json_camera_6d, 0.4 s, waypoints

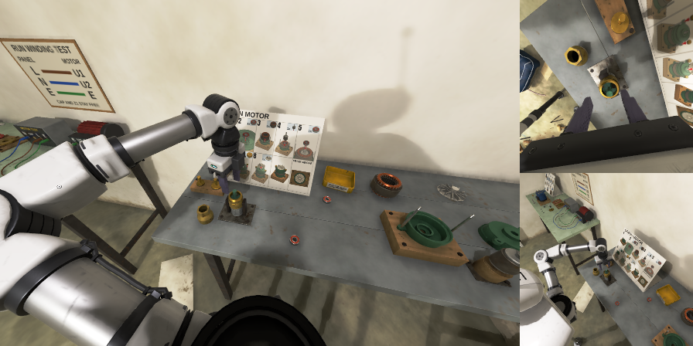R -89 31 535, -1 75 66, 46 -58 67, 51. Base. Camera 530, 0 -75 -66
{"arm": {"position": [-0.089, 0.031, 0.535], "rotation": [-0.890, -0.307, 0.338, 0.457, -0.580, 0.674], "gripper": 0.051}, "base": [0.000, 0.000, 0.000]}

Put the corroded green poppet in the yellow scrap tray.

{"arm": {"position": [-0.082, 0.035, 0.540], "rotation": [-0.890, -0.305, 0.339, 0.456, -0.583, 0.672], "gripper": 0.051}, "base": [0.000, 0.000, 0.000]}
